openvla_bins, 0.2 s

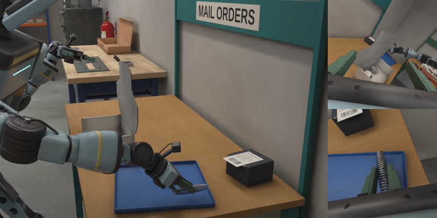R 79 238 1150, 74 53 42, 32 28 -91, 21. L -374 -237 1731, 72 27 -64, -64 -9 -76, 110. Base. Camera 1421, -1 -95 -30

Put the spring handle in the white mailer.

114 96 128 127 127 133 16 128 128 128 128 128 128 255 128 128 128
